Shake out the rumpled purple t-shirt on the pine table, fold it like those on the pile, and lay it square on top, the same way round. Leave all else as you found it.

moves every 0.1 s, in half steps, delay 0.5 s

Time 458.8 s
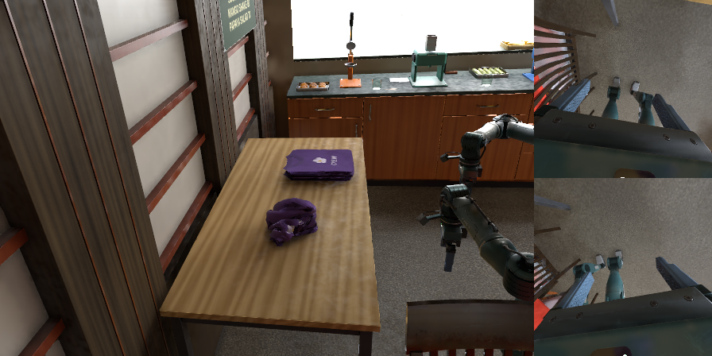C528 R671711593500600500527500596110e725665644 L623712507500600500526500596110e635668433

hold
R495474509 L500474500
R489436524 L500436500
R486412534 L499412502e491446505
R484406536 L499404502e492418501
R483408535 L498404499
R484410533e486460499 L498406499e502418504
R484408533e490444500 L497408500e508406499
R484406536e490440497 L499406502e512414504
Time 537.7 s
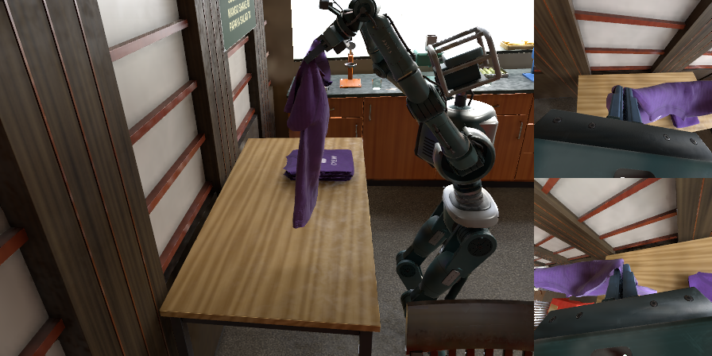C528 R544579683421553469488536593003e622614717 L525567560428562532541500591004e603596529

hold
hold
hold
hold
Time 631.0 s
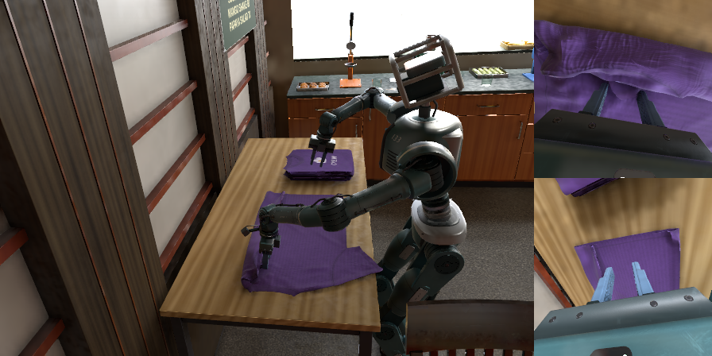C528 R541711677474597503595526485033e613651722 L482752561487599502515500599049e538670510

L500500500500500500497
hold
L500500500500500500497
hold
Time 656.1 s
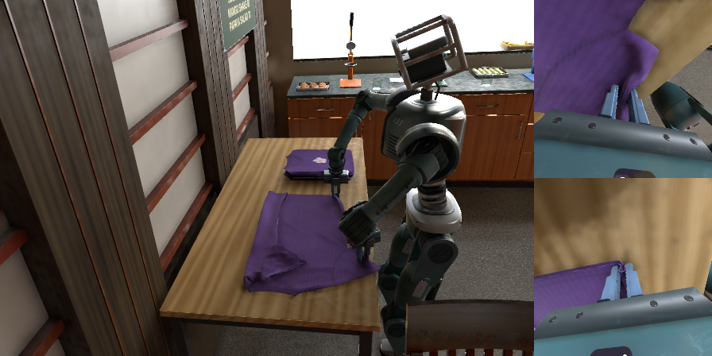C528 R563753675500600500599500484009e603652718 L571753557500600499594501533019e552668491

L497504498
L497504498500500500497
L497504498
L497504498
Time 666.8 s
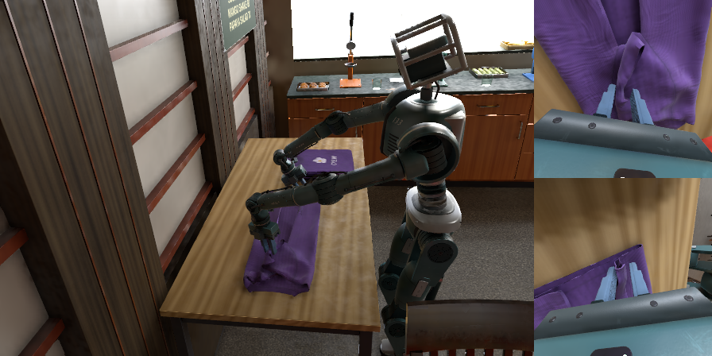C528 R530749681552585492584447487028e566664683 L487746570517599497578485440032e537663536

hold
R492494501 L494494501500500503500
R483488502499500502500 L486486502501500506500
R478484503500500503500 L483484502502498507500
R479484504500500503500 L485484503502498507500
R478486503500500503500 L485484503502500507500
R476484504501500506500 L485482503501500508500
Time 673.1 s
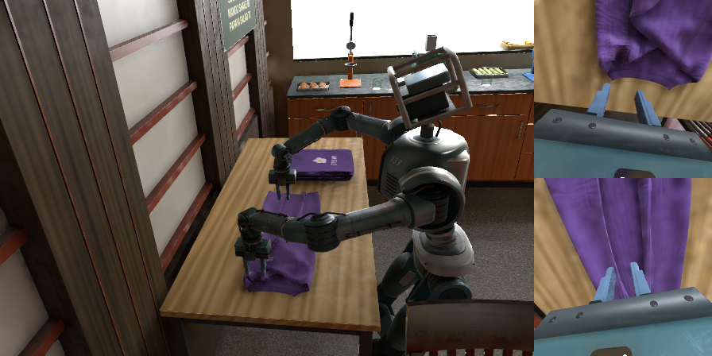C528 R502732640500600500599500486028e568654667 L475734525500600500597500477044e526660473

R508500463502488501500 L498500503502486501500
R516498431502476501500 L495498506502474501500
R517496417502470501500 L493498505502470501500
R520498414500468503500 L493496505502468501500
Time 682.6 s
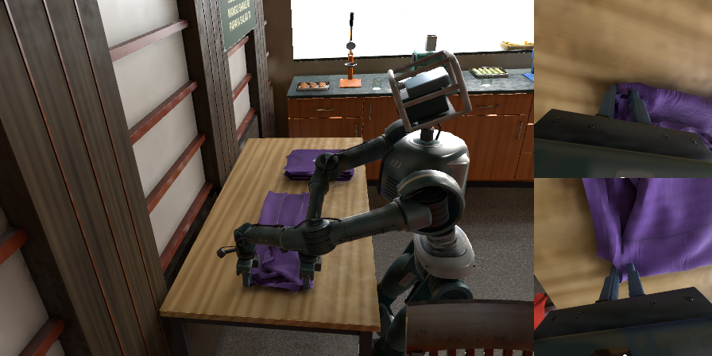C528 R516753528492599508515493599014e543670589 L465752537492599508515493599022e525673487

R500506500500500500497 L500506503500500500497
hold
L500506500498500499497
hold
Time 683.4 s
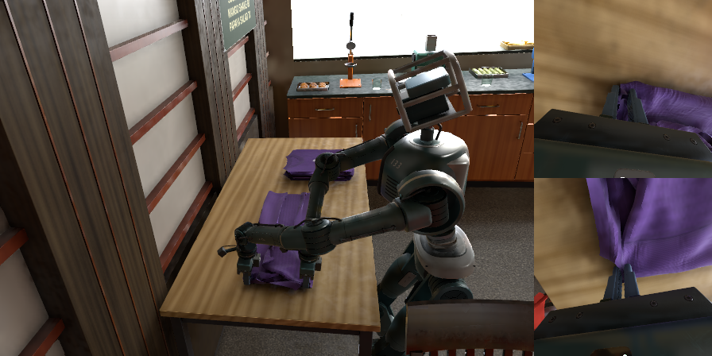C528 R516753528492599508515493599006e543670589 L465752538492599508516493599015e525673488

L500508500500500500497
hold
L501508498500498497497
hold
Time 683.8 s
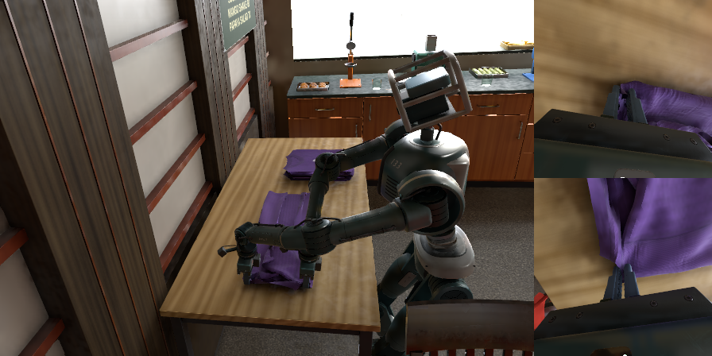C528 R516753528492599508515493599006e543670589 L465752538492599509516493598014e525673488

L501508498498500499497
hold
hold
hold
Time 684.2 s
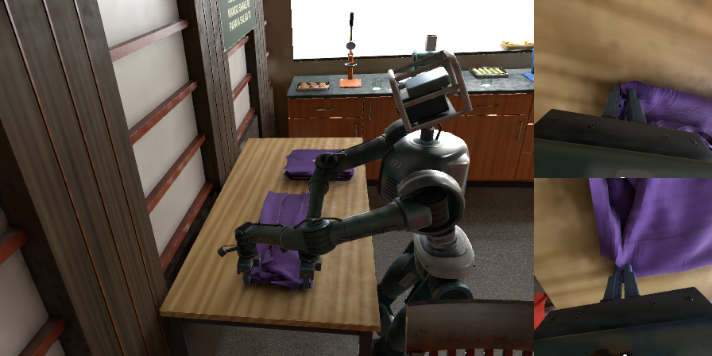C528 R516753528492599508515493599006e543670589 L465752538492599509516493598013e525673488

hold
L501508498500500500497
hold
L500508497
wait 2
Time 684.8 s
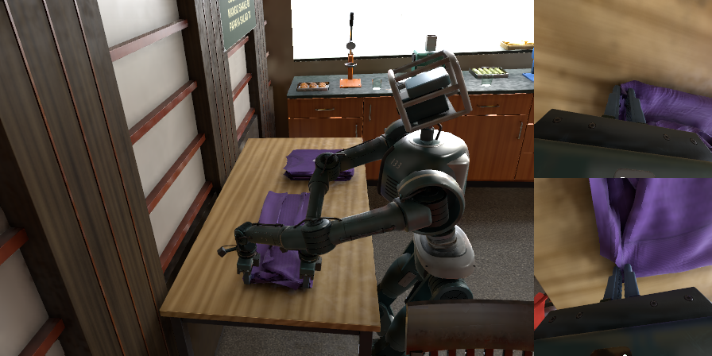C528 R516753528492599508515493599006e543670589 L466752538492599508515493599012e525673488

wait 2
R499496504496500502500 L500498500493500502495
R499484507492500504500 L500490503489500504495
R500478510491500505490 L501482506491500505500e495476506
R501476508491500505500 L501478506489500507500
R501476508491500505500 L499476504489500507500
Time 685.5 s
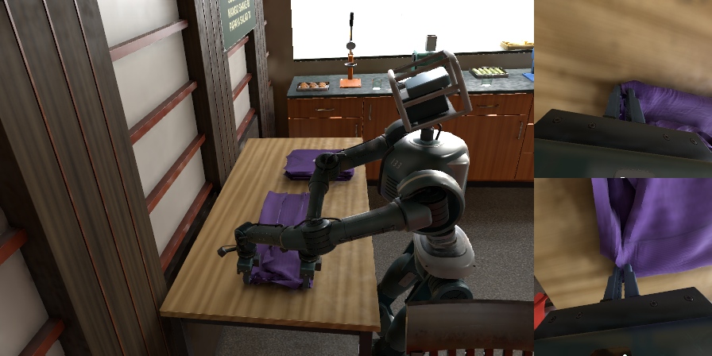C528 R516753528492599508515493599006e543670589 L466752538492599509515492599011e525673488

R498476509491500505500 L501478506489500507500
R500478513488500506500 L501478511488498506500
R504478518485500506500 L502478517485498506500
R504478521485500506500 L504478518484500508500
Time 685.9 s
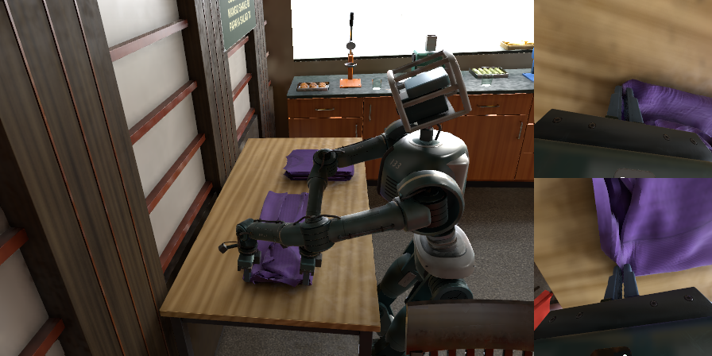C528 R516750530489599503515499599005e541668594 L466750538490599503516498599006e524670489

R504480521487498507500 L502478517485500509500
R504480521487498507500 L502476517487498507500
R503478522487500507500 L502478517487498507500
R501478521487500507500 L502478517487500507500
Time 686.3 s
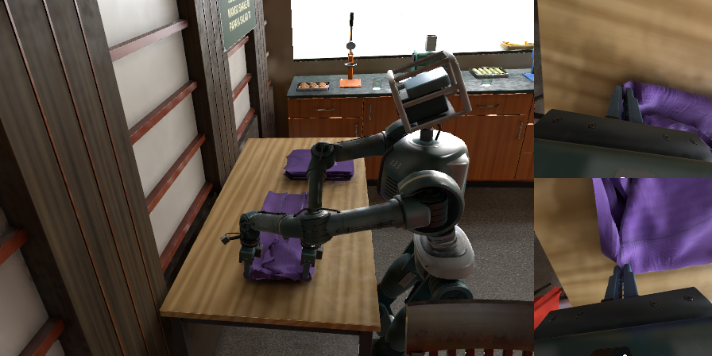C528 R516744532485599495515507599004e540664602 L466745540484599495515508599006e523666491

R502480520487498507500 L503480515487500507500
R503488512 L503488510491500505500
R500496503497500500500
hold
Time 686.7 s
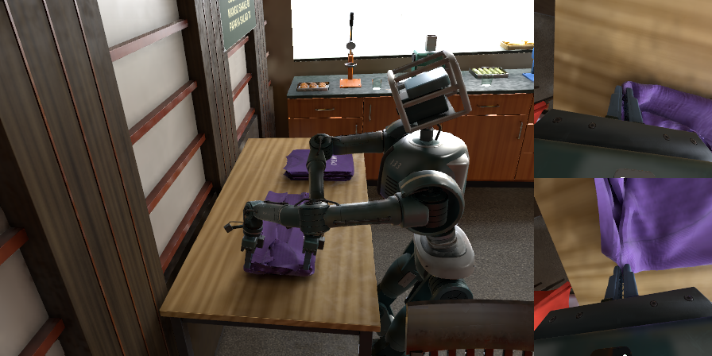C528 R517739536479597484513519597004e540661614 L466740544479596484513520597006e523662498

hold
hold
hold
hold
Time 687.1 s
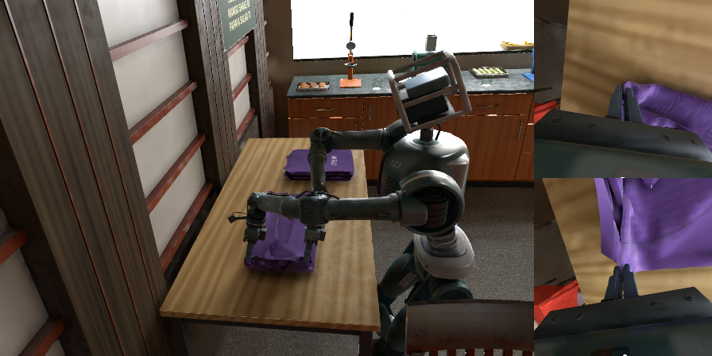C528 R518735541475594476512528595004e542659623 L467736547474593475512529595006e523660503

R502502501
hold
hold
hold
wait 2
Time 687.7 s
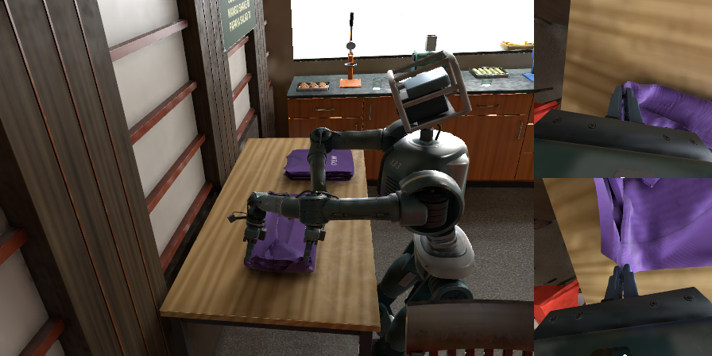C528 R518735540475594475512528595004e542659623 L467736547474593475512529595006e523660503

hold
B500499500
B500497500
B500494500
R500500500 B500491500
B500488500
B500486500
B500484500
B500481500
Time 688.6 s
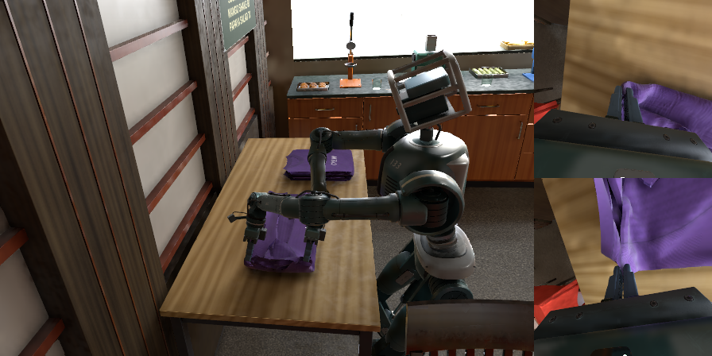C528 R518736541475594476512528595004e542659624 L467736547474593475512529595006e524660504

B500478500
B499476501
B499474501
B500473500
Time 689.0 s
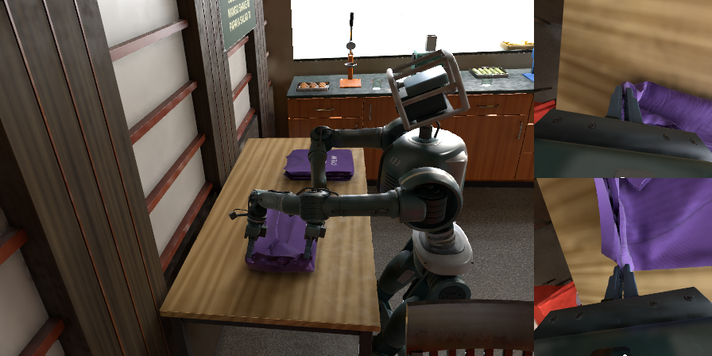C528 R519736546475594476512528595004e542659629 L468736552474593475512529595006e524660509

B500471500
B500468500
B500466500
B500466500
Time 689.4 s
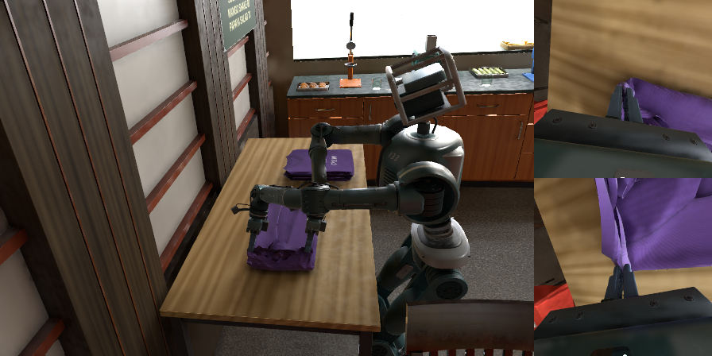C528 R520736555475594475512528595004e544659638 L469736561474593475512529595006e526660518

B500465501
B500463501
B499463500
B499462500
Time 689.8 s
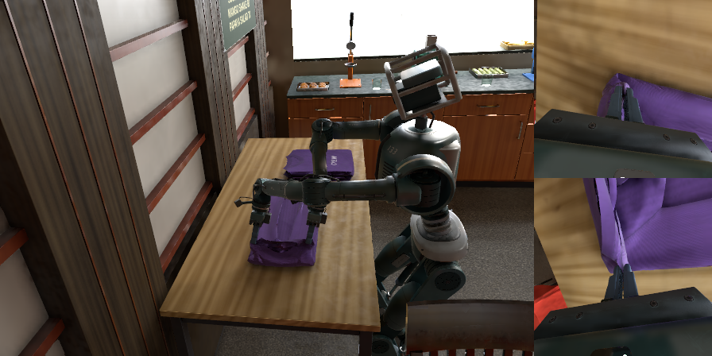C528 R522736568475594476512528595004e546659651 L471736574474593475512529595006e528660531

B500461501
B500461501
B500461500
B500462500
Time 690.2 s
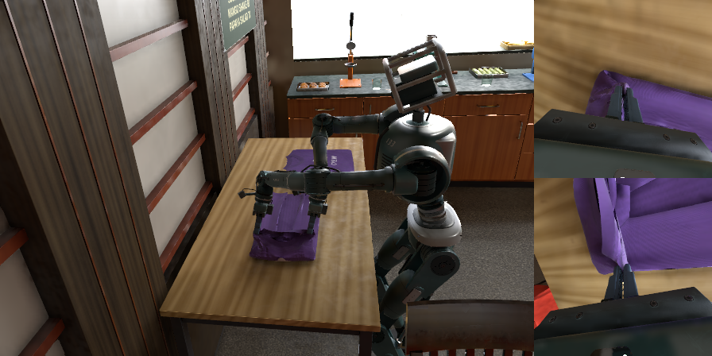C528 R525736583475594475512528595004e548659666 L474736590474593475512529595006e530660546

B500462500
B499462500
B499462501
B500464501
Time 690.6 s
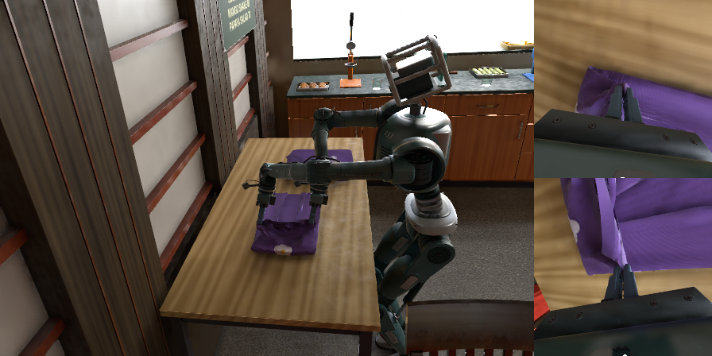C528 R527736600475594475512528595004e551659683 L476736607474593475511529595006e533660563

B500465500
B500466500
B500467500
B500469500
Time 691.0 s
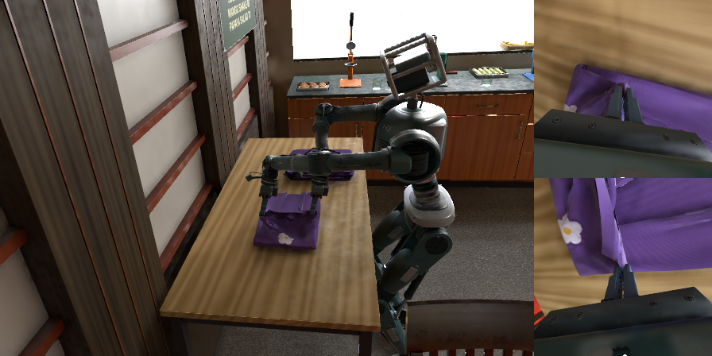C528 R530736617475594475512528595004e553659700 L479736623474593475511529595006e536660580

B500471501
B500473501
B499475500
B499478500
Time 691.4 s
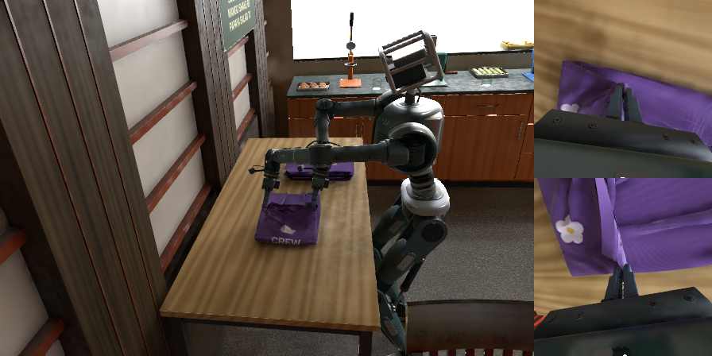C528 R532736633475594475511528595004e556659716 L481736639474593475511529595006e538660596

B500480500
B500482500
B500484500
B500487500
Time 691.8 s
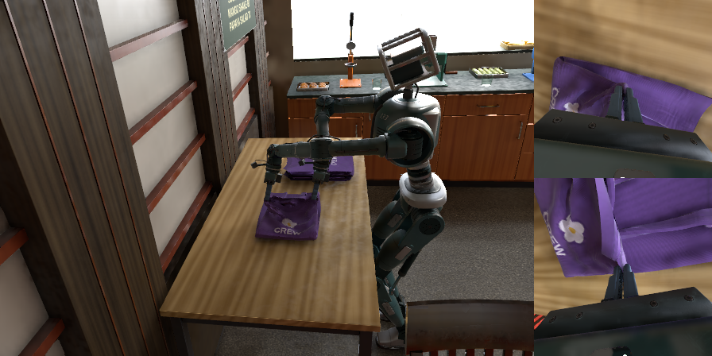C528 R534736646475594475511528595004e557659729 L483736652474593474511529595006e540660609

B500490500
B500493500
B500495500
hold
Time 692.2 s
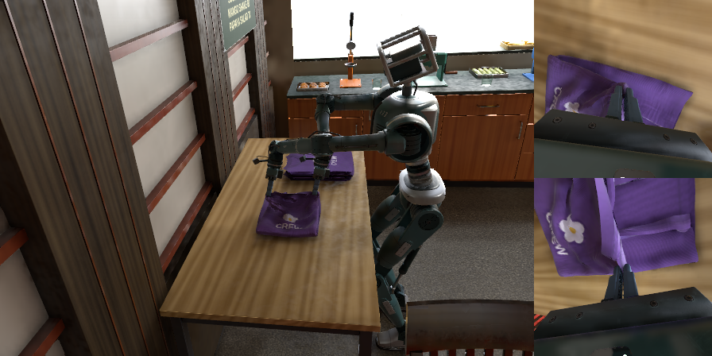C528 R536736655475594475511528595004e559659738 L485736661474593474511529595006e542660618

hold
hold
hold
hold
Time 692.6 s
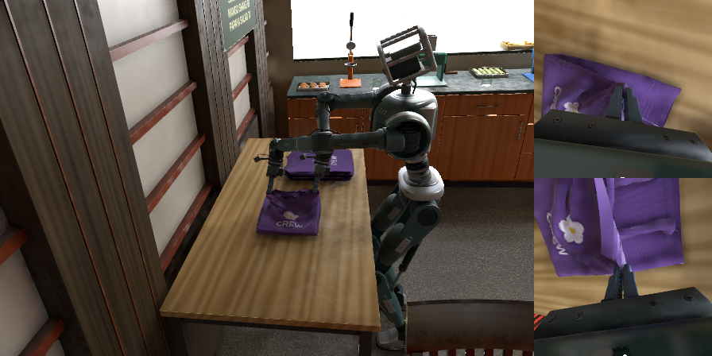C528 R536736660475594475511528595004e560659743 L485736666474593474511529595006e542660622

hold
hold
hold
hold
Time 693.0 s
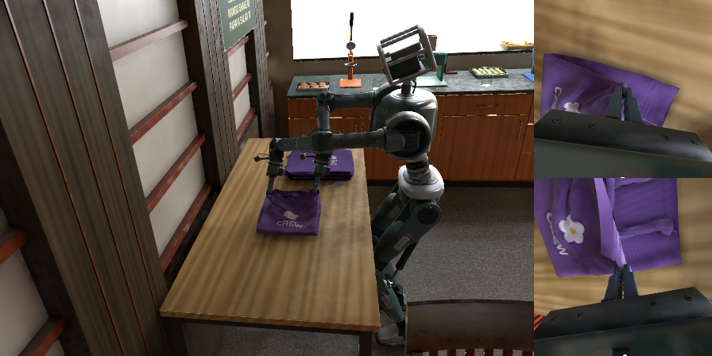C528 R537736660475594475511528595004e560659743 L485736666474593475511529595006e542660623

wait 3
R500500497 L500500497 B500498500
R499500492 L499500492 B500496500
R499500489 L499500489 B500495500
R498500486 L497500488 B500494500
R497500485 L497500485 B500492499
R496500482 L498500480 B500490499
R496500479 L496498479 B499489499
R496500476 L496500476 B499488500
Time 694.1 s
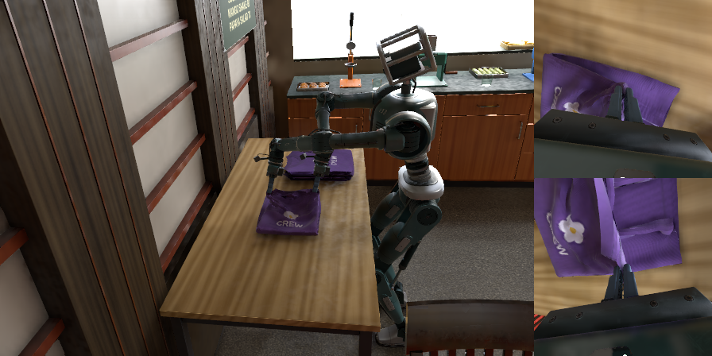C528 R537736660475594475511528595004e560659743 L485736666474593475511529595006e542660623

R497498472 L497500472 B500487500
R495498471 L495500471 B500486499
R495500471 L493500469 B500485499
R496500469 L496500469 B500485499
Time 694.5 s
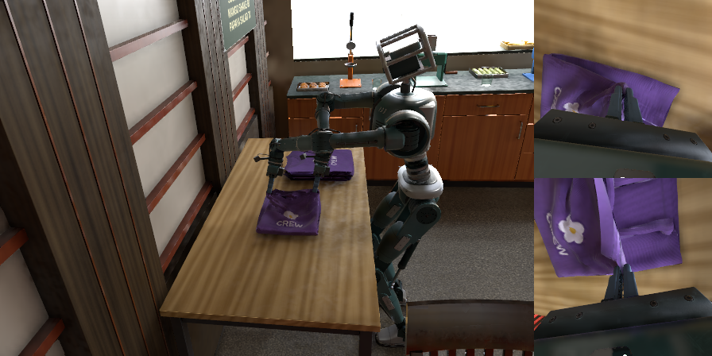C528 R536736660475594475511528595004e560660743 L485736666474593475511529595006e543660623

R495500468 L495500468 B500485499
R496500466 L495500468 B499484499
R496500466 L495500468e500488477 B499484500
R495498468 L495500468 B500484500
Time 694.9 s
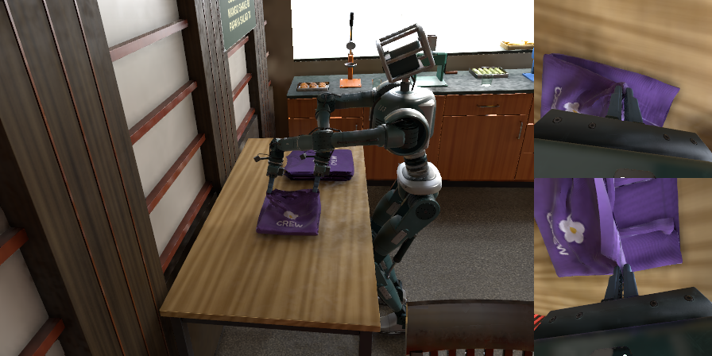C528 R536736660475594476512528595004e560660743 L485736666474593475512529595006e543659624

R493498469 L495500468 B500484499
R493500469 L495500468500498500500 B500485499
R497500472 L495498471 B499486499
R497500472 L495498471 B499486499
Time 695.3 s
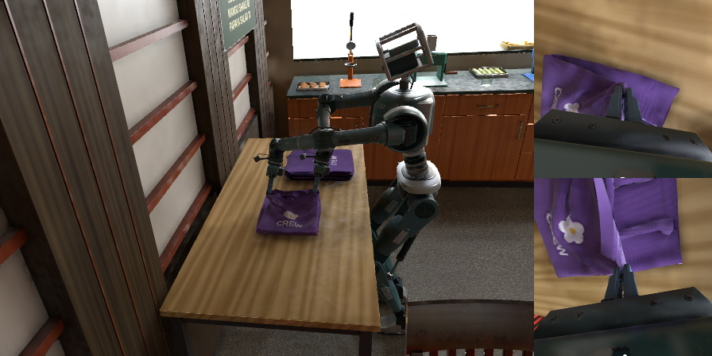C528 R536736660475594476512528595004e561662744 L485736666474593475512529595006e544659625

R497500472 L495500473 B500487500
R496500476 L496500479 B500488500
R496500479 L496502479 B500489499
R498498483 L498500480 B500491499
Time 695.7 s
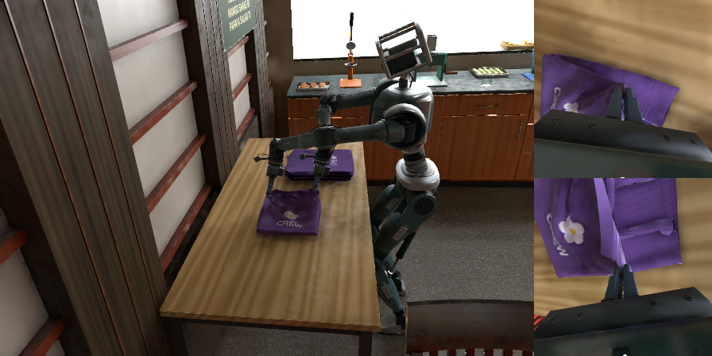C528 R536736660475594476512528595004e563663744 L485736666474593475512529595006e546657627

R498498486 L498500486 B500493500
R498500486500498500500 L497500488 B500494500
R499500489 L497500490 B500496500
L499500494 B500497500
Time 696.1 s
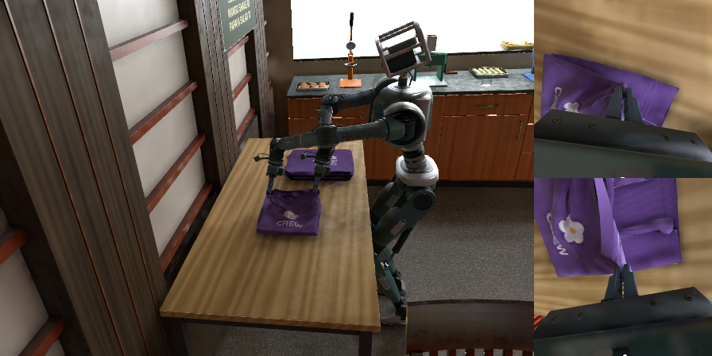C528 R536736660475594476512528595004e565664744 L485736666474593475511529595006e548657629

hold
hold
hold
hold
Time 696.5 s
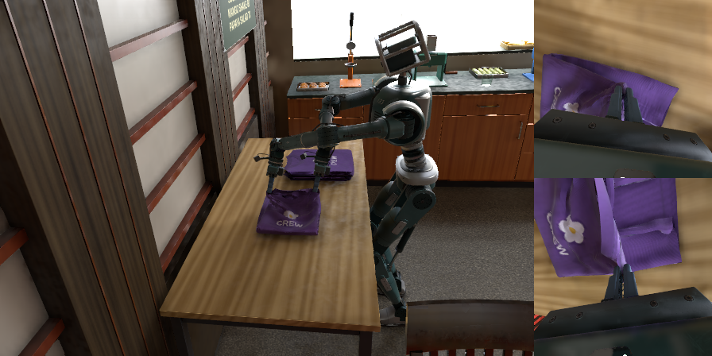C528 R536736660475594476512528595004e566664744 L485736666474593475511529595006e549657630

R502506514497500500500 L502506514497500500500
R503514525493500502500 L503514525494500501500
R504518531492500501500 L504516531493498499500
R504518531492500501500 L504516531493498499500
R504518531492498501500 L504516531493500502500
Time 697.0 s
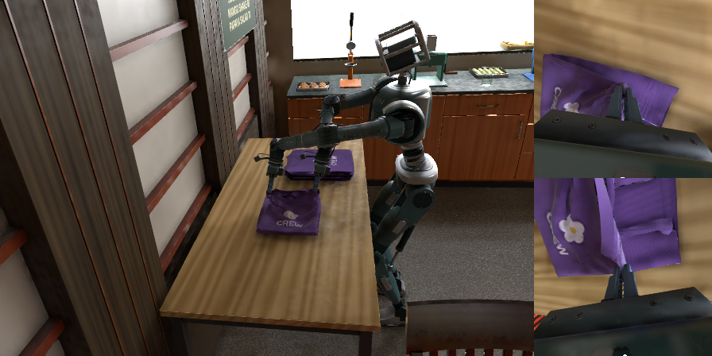C528 R536735660475594476511528595004e566665744 L485736666474593475511529595006e549657630

R504518531492498501500 L504516531493500502500
R502520527490500500500 L503520528490498500500
R501526521487500500500 L503526522487498500500
R502528520487498500500 L502528520487498500500
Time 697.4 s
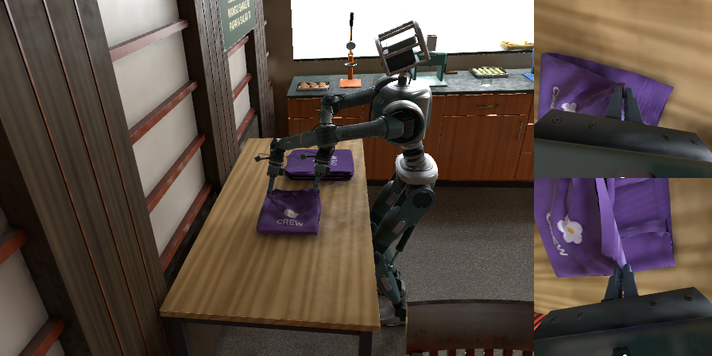C528 R537738665474592472511532594004e565666750 L486738671474592471511532594006e548659636

R504526518487498500500 L504526518487498500500
R501516511 L501514511
hold
L500500500
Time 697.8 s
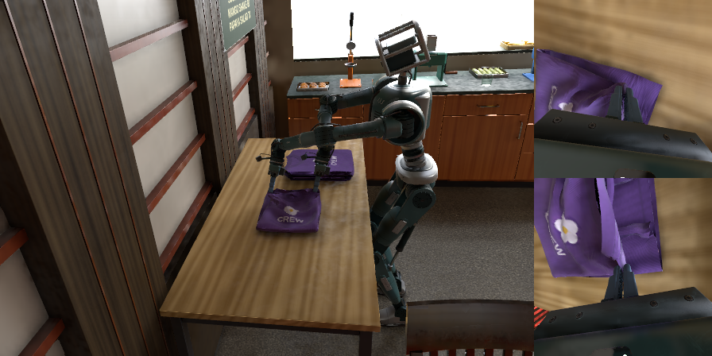C528 R538742671474590465510538592004e565668760 L487742677474590465510538592006e547663645

hold
hold
hold
hold
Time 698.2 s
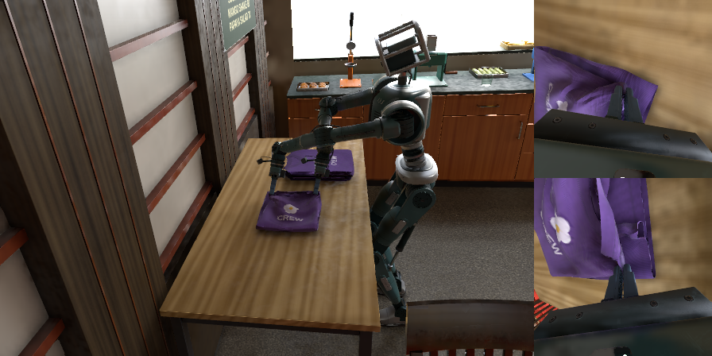C528 R538747675474587457509546588004e566673766 L487747681475587457509546588006e548668654

R498498499
hold
hold
hold
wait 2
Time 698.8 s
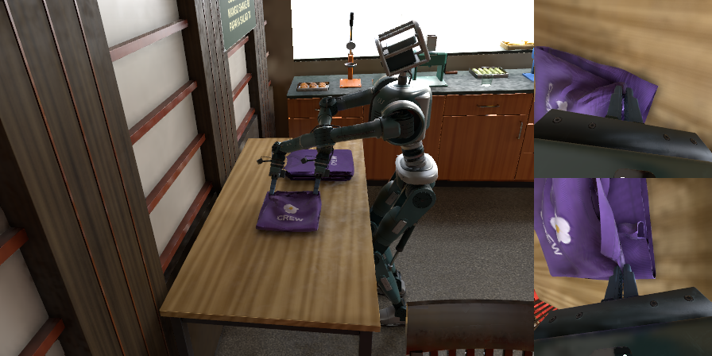C528 R538747675474587458509546588004e566673766 L487747681474587458509546588006e548668654

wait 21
R503498500498498499500 L496500502498500499500
R506498499 L493498502500500497500
R507496501500500497500 L492496504500500497500
R506496499500500497500 L493496502500500497500
R504498498 L496498502
L497500500
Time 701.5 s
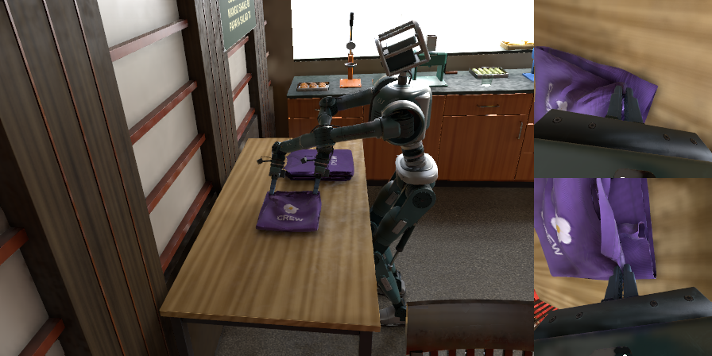C528 R538747675474587458509546588004e566673766 L487747681475587457509546588006e548668654

hold
hold
hold
hold
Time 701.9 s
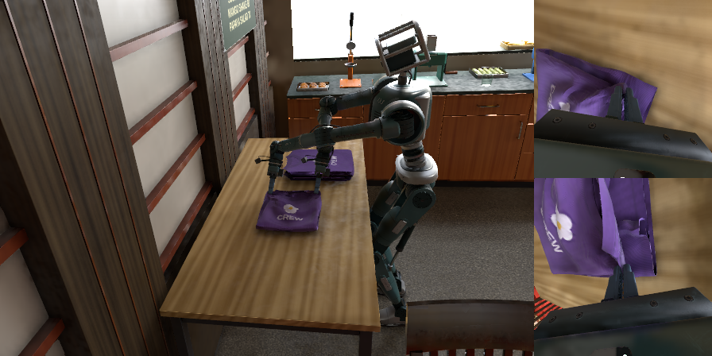C528 R539746675476587457509546588004e566672767 L486746682477587457510546588006e548669657

hold
R502500501
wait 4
R500500500498500499540 L500500500500500500540
R501500498498500499540
R500500500500500500538
hold
hold
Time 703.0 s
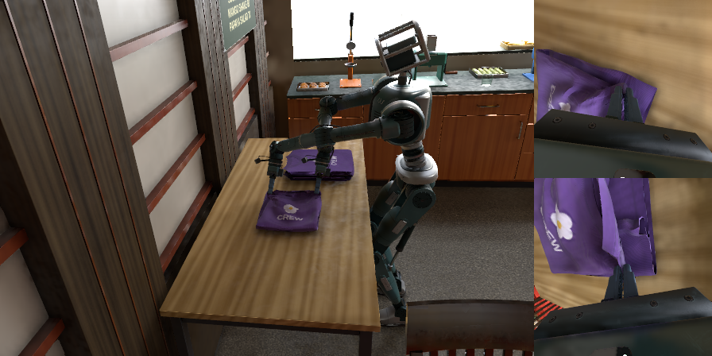C528 R540746675476587457509546588004e566672767 L485746682477587457510546588006e548669657

hold
hold
hold
hold
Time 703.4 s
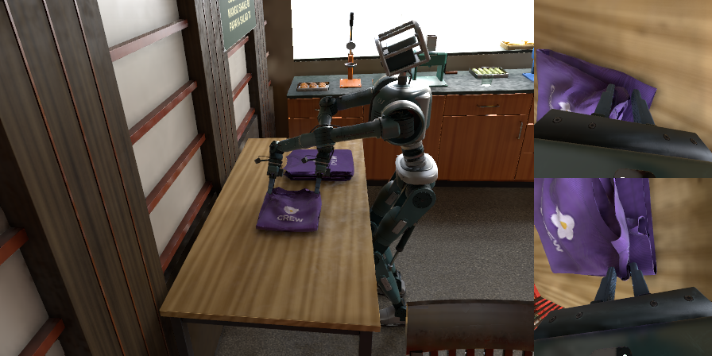C528 R540746675476587457510547588030e566673767 L485746682477587457510546588035e548669657

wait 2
R502500514506500499500 L502500514504500498500
R502498527512500497500 L506500528510500497500
R502498532514500496500 L508498535512502497500
R504498531512500497500 L508498535514502498500
R504494531515502497500 L507494533515500497500e500490497
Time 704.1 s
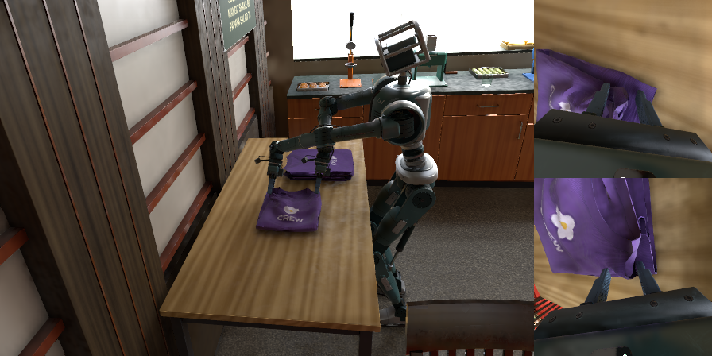C528 R540746675476587457510547588046e566672767 L485746682477587457510546588046e548669657

R502490532517502495500 L510488533517500495500e497482498
R502486530517502495500 L510486533517502495500e499488489
R502484527517502495500 L508484529515502497500e498490486
R500474513514500496500 L507474513514500496500
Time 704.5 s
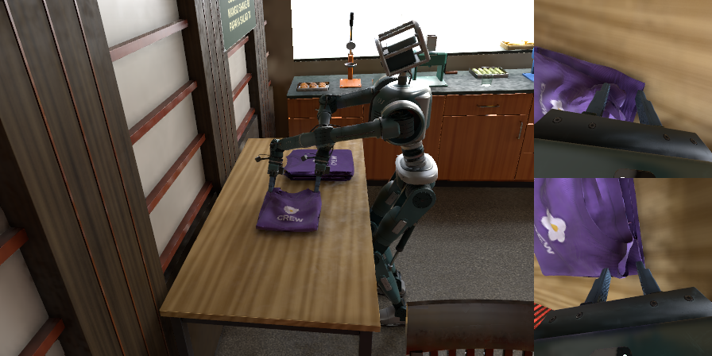C528 R540746680478591464510539591046e566670768 L487746688478591464511539591046e548669658

R497462498511500496500 L502462497511500496500
R497458488509500495500 L501458488508500496500
R497458488509500495500 L503456487508500496500
R497456490508500496500 L501456488509500495500
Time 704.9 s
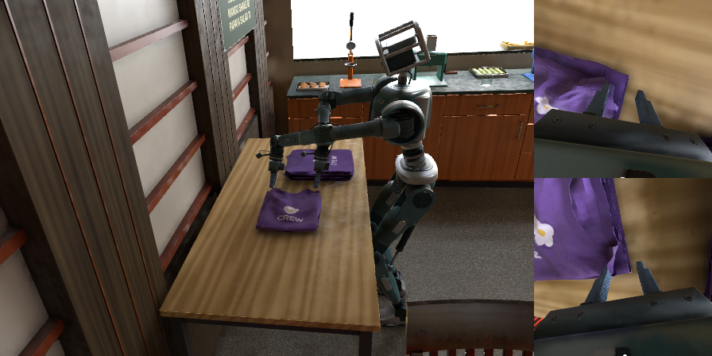C528 R541743687481595475513527595046e565665769 L489744695480595475513527595046e548667657

R497458490508500496500 L501460488508500496500
R498476493 L502476494504500498500
R500494497 L500492497501500498500
hold
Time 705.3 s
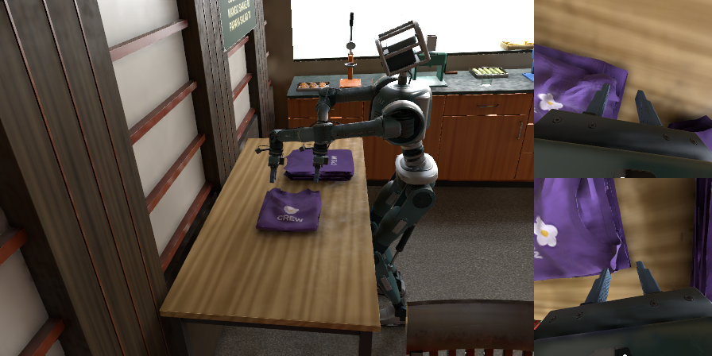C528 R540735686484597483514519597046e564660765 L490735694483597483514519597046e547662651

hold
hold
hold
hold
